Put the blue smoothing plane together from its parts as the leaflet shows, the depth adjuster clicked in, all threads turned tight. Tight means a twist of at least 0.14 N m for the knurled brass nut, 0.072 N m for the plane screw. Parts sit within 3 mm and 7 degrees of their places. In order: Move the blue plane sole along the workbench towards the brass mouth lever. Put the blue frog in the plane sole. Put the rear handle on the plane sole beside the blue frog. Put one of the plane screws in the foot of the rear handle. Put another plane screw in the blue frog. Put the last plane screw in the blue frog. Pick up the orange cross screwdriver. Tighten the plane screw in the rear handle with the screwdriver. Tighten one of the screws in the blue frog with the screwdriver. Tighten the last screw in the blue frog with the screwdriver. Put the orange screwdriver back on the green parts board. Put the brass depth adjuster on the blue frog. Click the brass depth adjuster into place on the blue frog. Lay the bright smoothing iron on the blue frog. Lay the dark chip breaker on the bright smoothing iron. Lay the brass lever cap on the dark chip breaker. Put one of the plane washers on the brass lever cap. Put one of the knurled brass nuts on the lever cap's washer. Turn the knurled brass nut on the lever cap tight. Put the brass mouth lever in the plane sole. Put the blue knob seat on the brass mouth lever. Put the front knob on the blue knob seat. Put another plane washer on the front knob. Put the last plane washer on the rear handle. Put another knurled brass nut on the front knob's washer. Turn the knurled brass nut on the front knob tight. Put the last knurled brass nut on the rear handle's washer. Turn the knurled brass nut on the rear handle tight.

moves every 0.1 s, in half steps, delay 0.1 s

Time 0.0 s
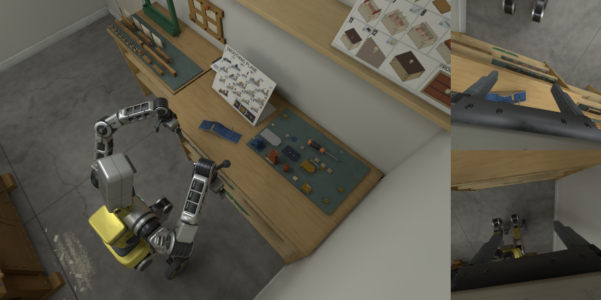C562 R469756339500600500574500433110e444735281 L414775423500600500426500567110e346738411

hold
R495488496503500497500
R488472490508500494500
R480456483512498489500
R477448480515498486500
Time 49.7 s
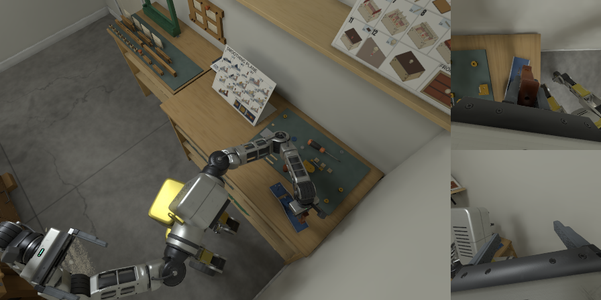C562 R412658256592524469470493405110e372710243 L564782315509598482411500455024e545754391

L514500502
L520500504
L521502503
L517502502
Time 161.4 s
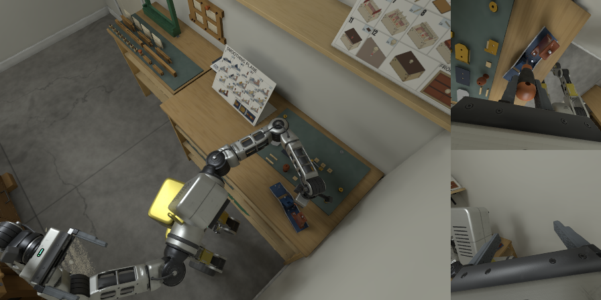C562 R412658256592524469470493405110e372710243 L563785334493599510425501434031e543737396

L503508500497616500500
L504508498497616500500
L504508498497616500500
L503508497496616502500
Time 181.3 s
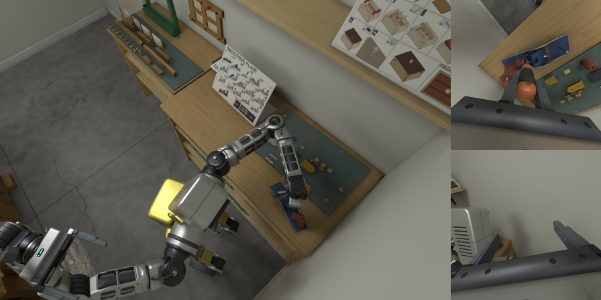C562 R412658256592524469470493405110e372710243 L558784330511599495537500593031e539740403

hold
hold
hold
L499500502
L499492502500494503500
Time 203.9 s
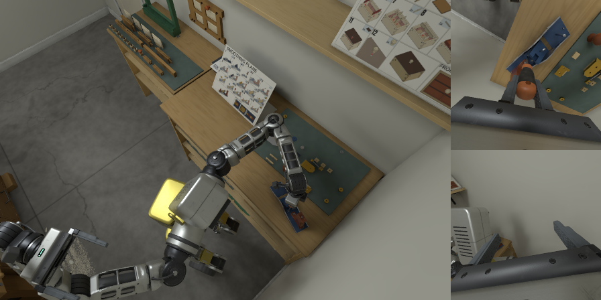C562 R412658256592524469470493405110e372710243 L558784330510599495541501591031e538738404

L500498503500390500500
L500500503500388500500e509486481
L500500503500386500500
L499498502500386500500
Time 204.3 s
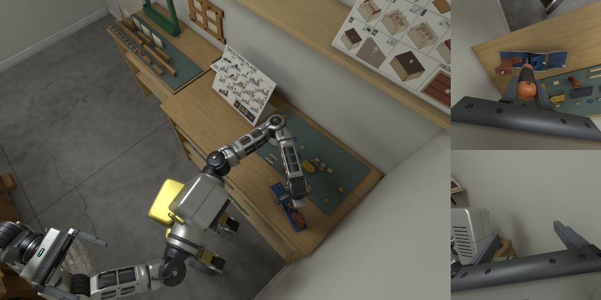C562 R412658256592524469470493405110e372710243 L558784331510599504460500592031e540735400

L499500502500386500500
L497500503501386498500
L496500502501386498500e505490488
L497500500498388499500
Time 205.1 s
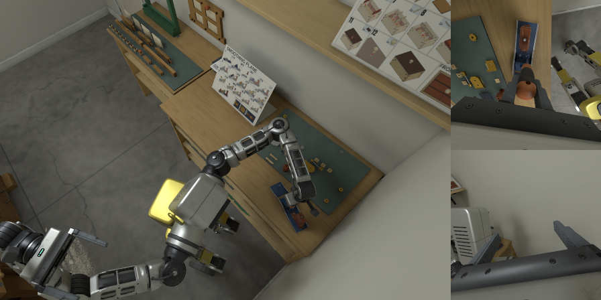C562 R412658256592524469470493405110e372710243 L557784331495599510415501447031e542734396

L497498497500386500500
L498500499500386500500
L500500497500386500500e490494518
L500500497500386500500
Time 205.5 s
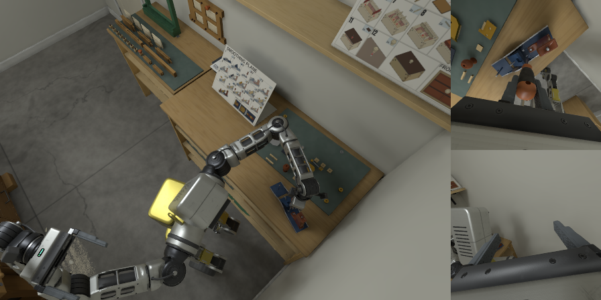C562 R412658256592524469470493405110e372710243 L557784331489599503484501401031e541733398

L500498497500388500500
L501500498501388498500
L503500497501386498500
L503500497500394500500e488492516
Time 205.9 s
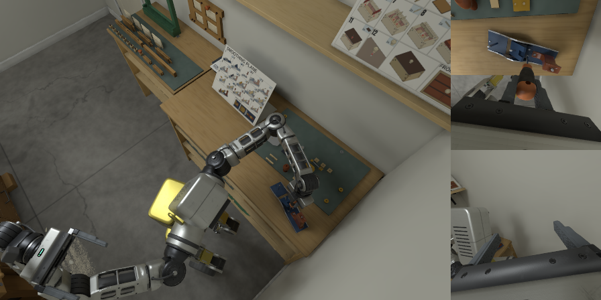C562 R412658256592524469470493405110e372710243 L557784330491599494564501423031e539733402

L501502498500434500500
L500504500500476500500
L500506500
L500508500
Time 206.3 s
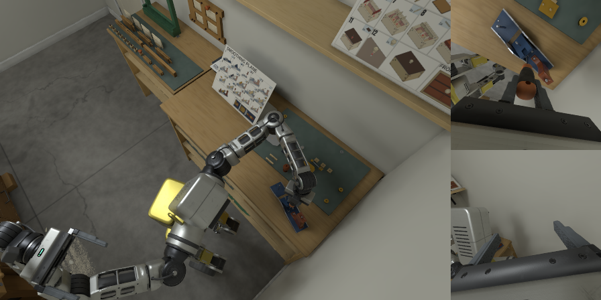C562 R412658256592524469470493405110e372710243 L557784330493599491584501446031e538732403

L500508500
hold
L502506501
hold
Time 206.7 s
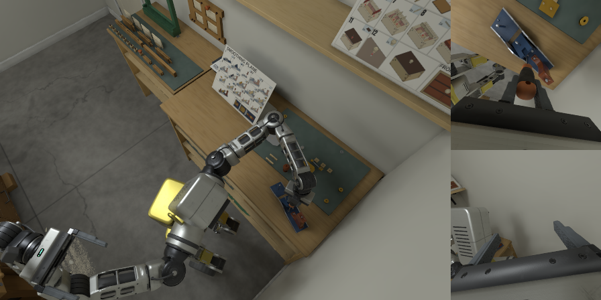C562 R412658256592524469470493405110e372710243 L557785330493599491584501445031e538732403

hold
hold
L499506502501546498500
L497508503501592498500
L500508503500610500500
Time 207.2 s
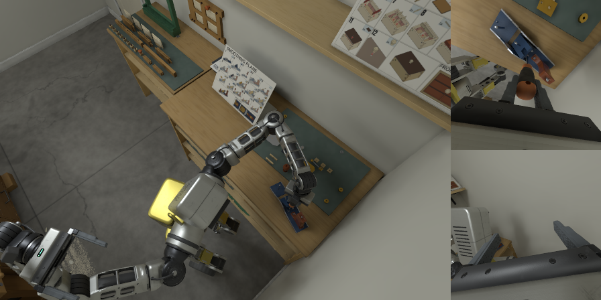C562 R412658256592524469470493405110e372710243 L557785330491599492569501428031e539733402

L500508503500612500500
L500508503500614500500e510500482
L500508503498614499500e507498485
L503508503498612499500e506502490
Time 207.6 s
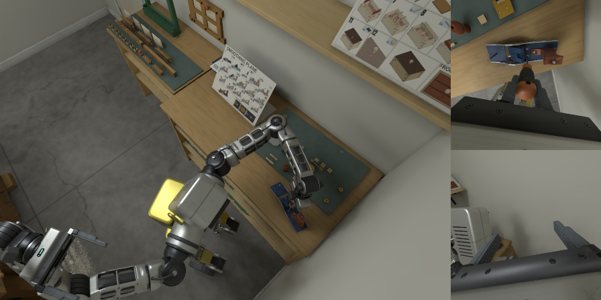C562 R412658256592524469470493405110e372710243 L556785331488599502493501400031e541733398

L503508503498608499500e506504490
L503508500498586499500
L503508500498562499500
L503508500497548500500
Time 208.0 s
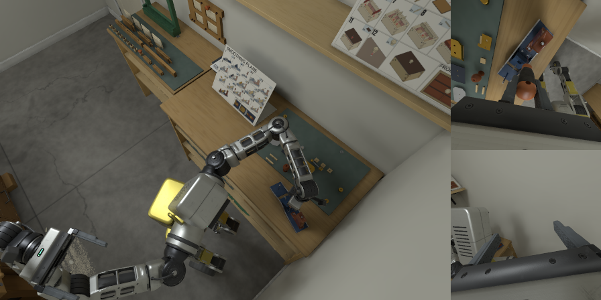C562 R412658256592524469470493405110e372710243 L556785331492599510431502428031e542733396

L503508500497546500500
L501508498497546500500
L501508498497546500500
L501508498497548500500
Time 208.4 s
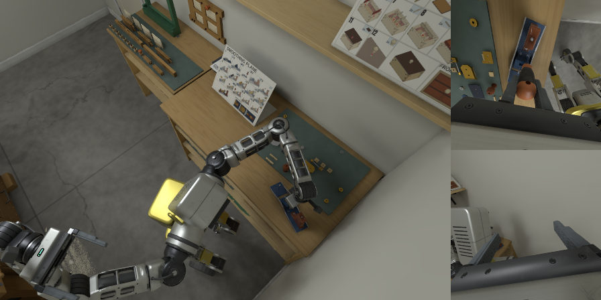C562 R412658256592524469470493405110e372710243 L557785332495599512411501455031e542734395

L503508497497546500500
L503508497497546500500
L501508498497546500500
L501508498497546500500
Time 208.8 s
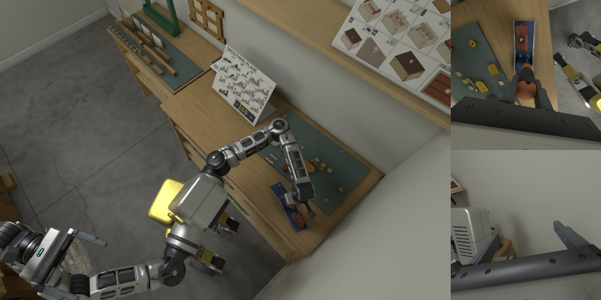C562 R412658256592524469470493405110e372710243 L557785332499599513401501487031e543734395

L500508497496548502500e496500507
L501508496496548502500e496498507
L500508497496546502500
L501508498499546502500
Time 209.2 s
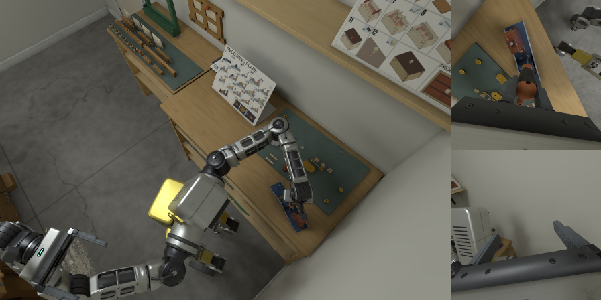C562 R412658256592524469470493405110e372710243 L557785331504599512402501520031e542734396

L501508498499548502500
L501508498499548502500
L501508498499548502500
L500508497499550502500
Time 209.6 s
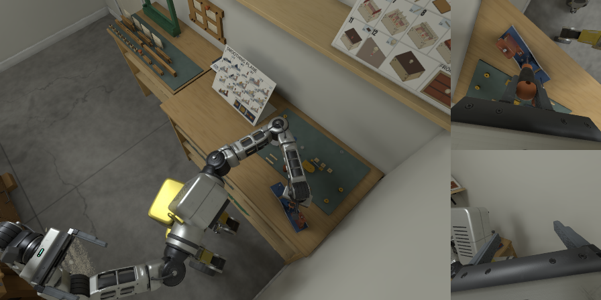C562 R412658256592524469470493405110e372710243 L558785331507599510414501551031e542735397

L500508497499548502500
L500508497499536502500
L498508499497526503500
L500500500500496500500
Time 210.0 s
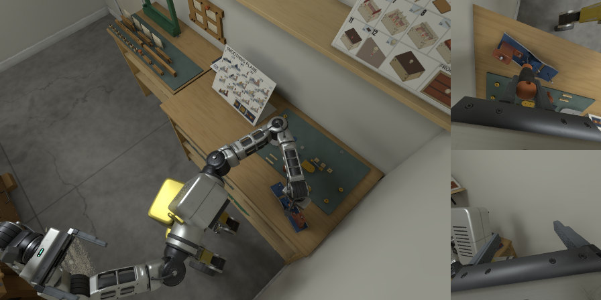C562 R412658256592524469470493405110e372710243 L558785331509599508430501572031e541735398

hold
hold
hold
hold
L500504500499500502500
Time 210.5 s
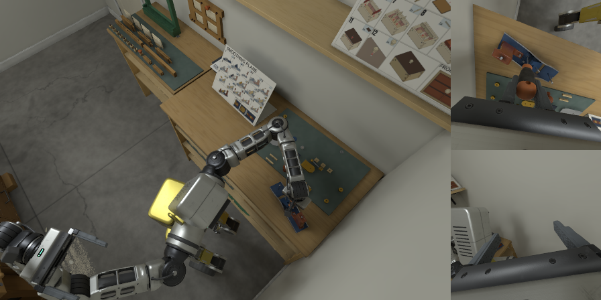C562 R412658256592524469470493405110e372710243 L558785331509599508428501569031e542735398

L500506500499502502500
L498506499499516502500
L498508499499530502500
L498508499499534502500
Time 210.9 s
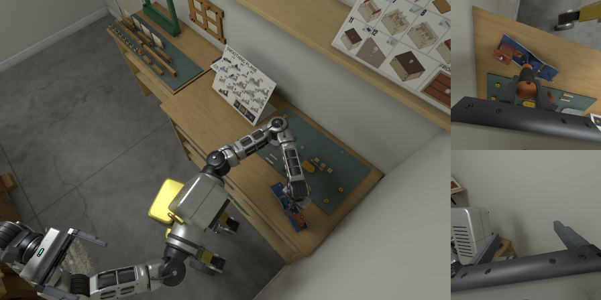C562 R412658256592524469470493405110e372710243 L558785331510599508433501574031e541736398

L500508497499534502500
L501508498499522502500
hold
hold
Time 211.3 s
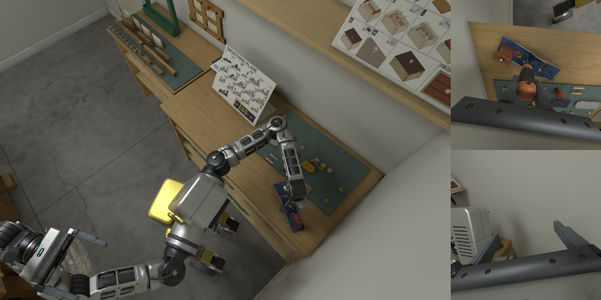C562 R412658256592524469470493405110e372710243 L558785331510599506447500585031e541736399

L500508497497504500500
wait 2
L500508497497488500500
L500506497497476500500
L500506497497480500500
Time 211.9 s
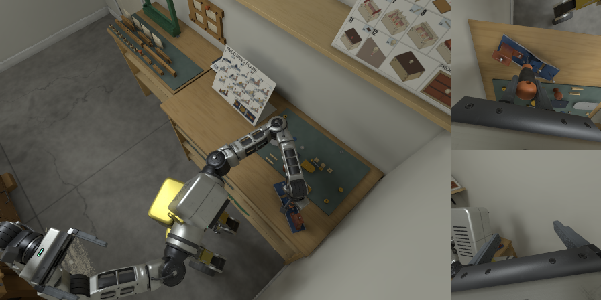C562 R412658256592524469470493405110e372710243 L558785331510599507440500580031e541736398

L500502497
L500496497
L501488498
L500480497
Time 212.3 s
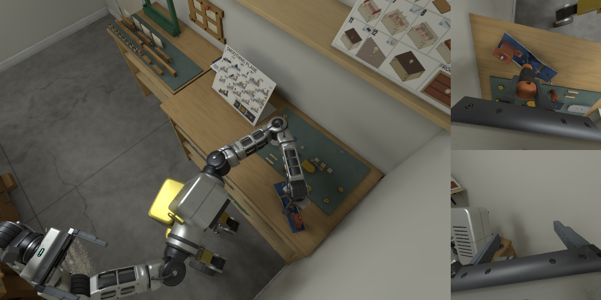C562 R412658256592524469470493405110e372710243 L558784331509599507437500578031e541736398

L500472500
L500458503500498500500
L503446505498492499500e494474500
L511452512495478496500e491478508
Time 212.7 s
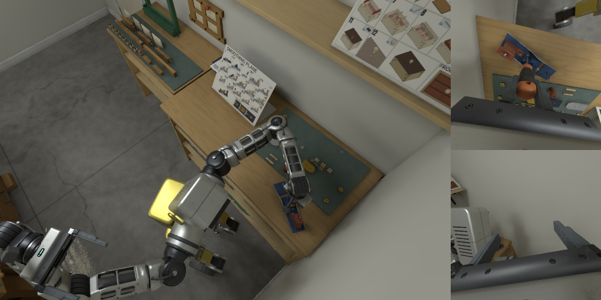C562 R412658256592524469470493405110e372710243 L558775331510599506435502576031e541732398

L517468520493462496500e488490516
L525486529490446494500e484500528
L533496539485432493500
L533500542482426493500
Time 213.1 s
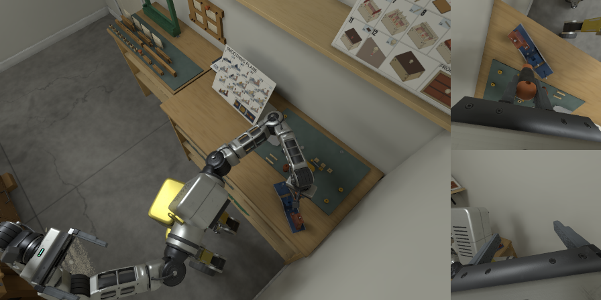C562 R412658256592524469470493405110e372710243 L563771338512599502411510545031e537732404

L534500540482424493500
L536500541484426494500
L536500541483426496500
L533500542480424496500
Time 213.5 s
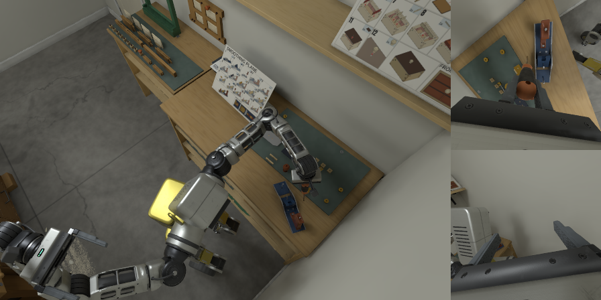C562 R412658256592524469470493405110e372710243 L571771347517599497402516488031e532735411

L533500542479424497500
L536498541479426497500
L536498541479426500500e478504523
L534500540476426500500e478506523
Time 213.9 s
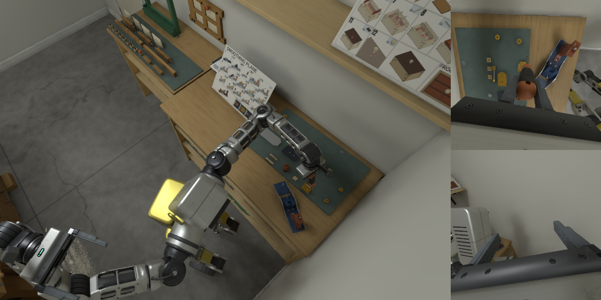C562 R412658256592524469470493405110e372710243 L579771356521597492425511435031e527737417

L533500542476426500500e479510521
L534500543476428503500e479504519
L536498541475428505500e481504516
L534498540473426503500
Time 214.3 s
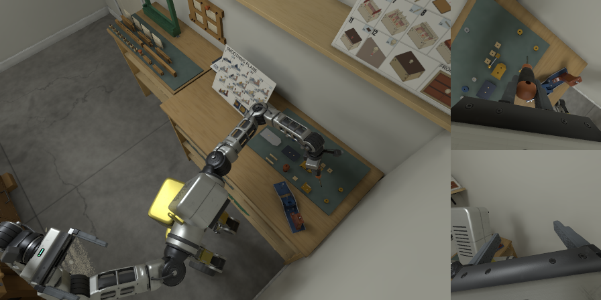C562 R412658256592524469470493405110e372710243 L586771365525596486471494405031e523738421

L534498540472428505500
L536498541472428508500
L534498540472428508500
L534500540471428509500
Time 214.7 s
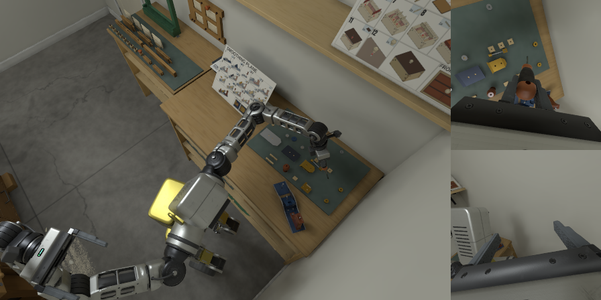C562 R412658256592524469470493405110e372710243 L594770374529594481525473407031e520740423

L534500543471430509500
L534498543470430511500
L534498540468430512500
L534498540468432512500
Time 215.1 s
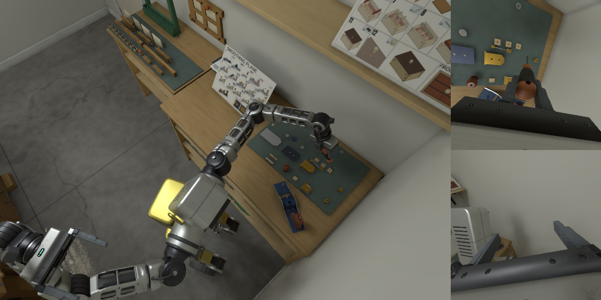C562 R412658256592524469470493405110e372710243 L601770383533591475570459442031e519741424

L534498540467432514500
L533498542466432515500
L536498541466432515500
L534498540464434517500
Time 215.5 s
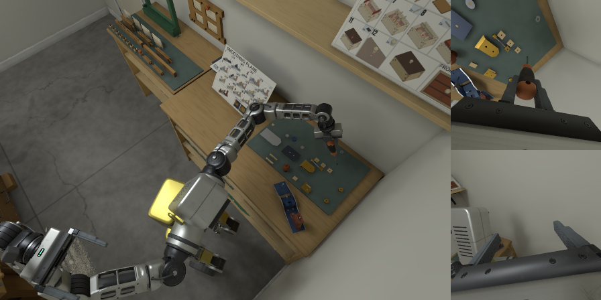C562 R412658256592524469470493405110e372710243 L609770392537588470592460495031e520741423

L534500540464434517500
L534498543463434518500
L533498542465436520500e515490486
L531504537466440518500
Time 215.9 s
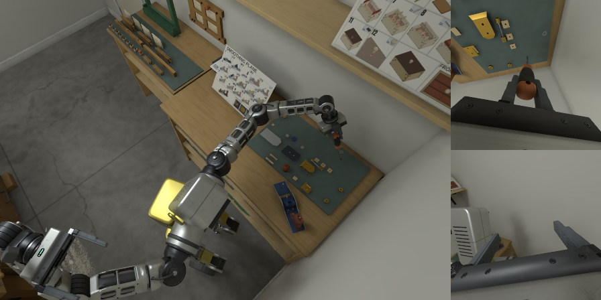C562 R412658256592524469470493405110e372710243 L616770402540585465585480549031e524740420

L529512533469446518500
L520536526477462514500
L514554515485476508500
L506564508
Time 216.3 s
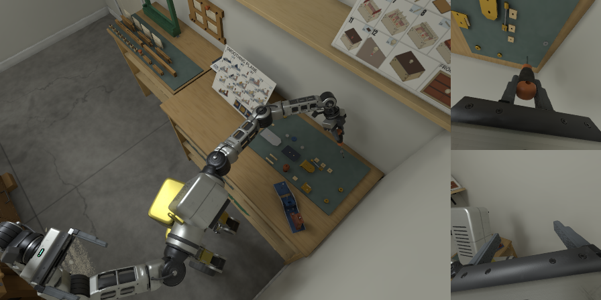C562 R412658256592524469470493405110e372710243 L621777407543582462567499574031e526742418

L502562504
L499550502500500500500
L498536499
L498522499
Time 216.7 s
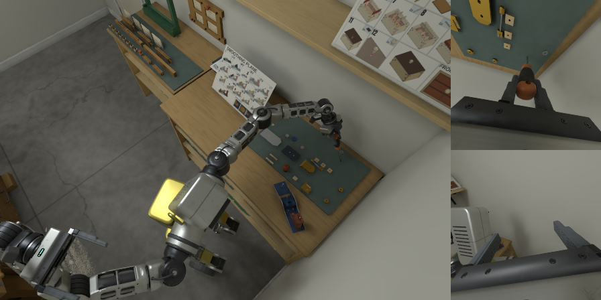C562 R412658256592524469470493405110e372710243 L621788407543582462566500575031e526745419

L497514503
L480524520
L460540537
L456550541
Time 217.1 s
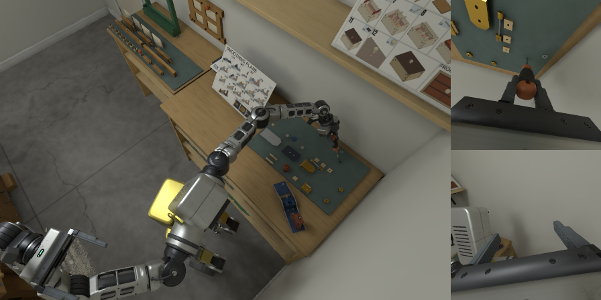C562 R412658255592524469470493405110e372710243 L617793411545581461566500575032e521746423

L464548532
L468552528
L469556526
L471562525
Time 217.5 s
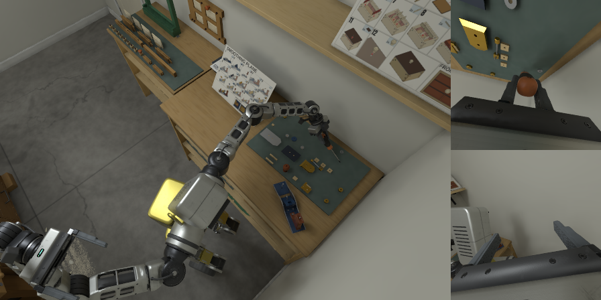C562 R412658256592524469470493405110e372710243 L610803417545581461566500575032e515748427

L476560522
L480556517
L485554514
L489548509
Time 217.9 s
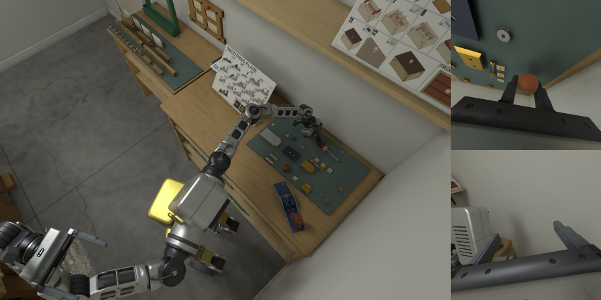C562 R412658256592524469470493405110e372710243 L606815421544581461566500575032e514749427

L493540508
L496524505
hold
hold
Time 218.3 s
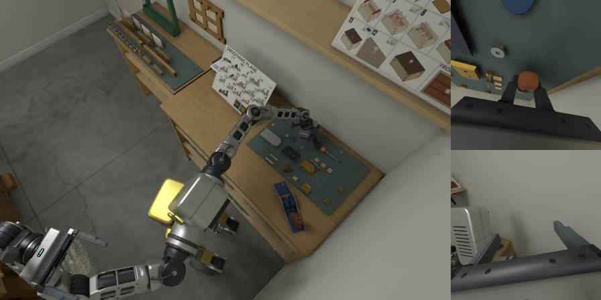C562 R412658256592524469470493405110e372710243 L605820422544581461566500575032e515750427

L499504502
hold
L499506502502500501500
L499510502498500499500
L500516500495500496500
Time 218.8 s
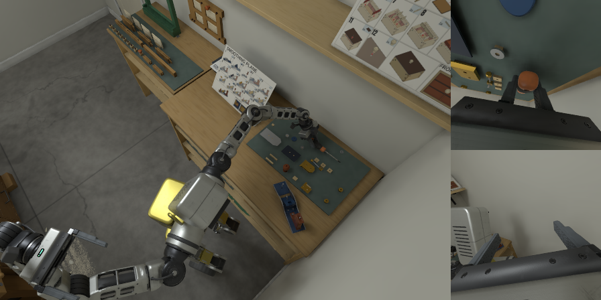C562 R412658256592524469470493405110e372710243 L605821422546580460566500575031e515751427

L500518500492500493500
L500514500495500493500
L502508501498500496500
L502504501
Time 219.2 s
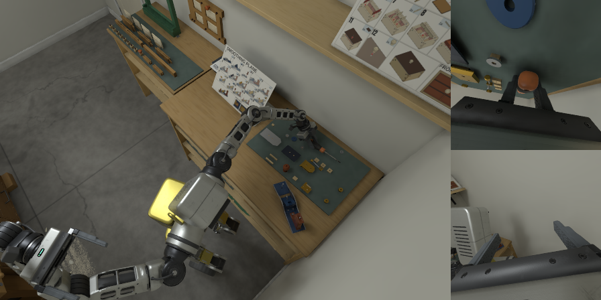C562 R412658256592524469470493405110e372710243 L605823422550575457566500575031e515752427

hold
hold
L500500500500500500500
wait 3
L500500500500500500510
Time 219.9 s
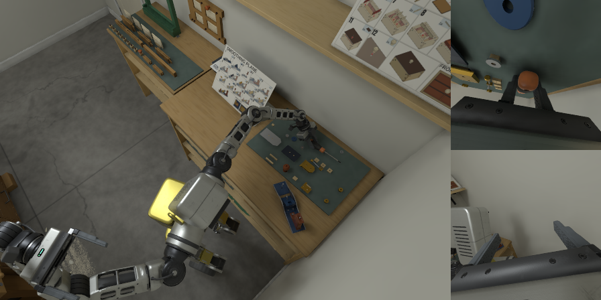C562 R412658256592524469470493405110e372710243 L605823422550575456566500575031e515752427

L500500500500500500509
hold
hold
hold
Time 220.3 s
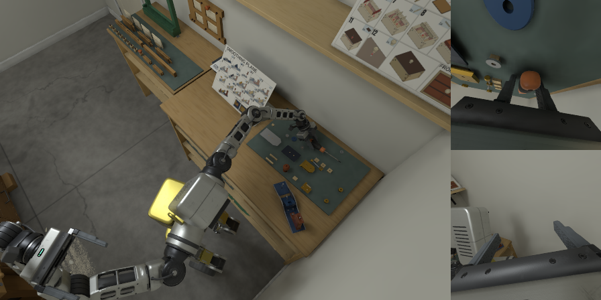C562 R412658256592524469470493405110e372710243 L605823422550575456566500575040e515752427

hold
L502496501
L502488501
L500476497502500501500
L499462489505500504500
L501460474511502512500
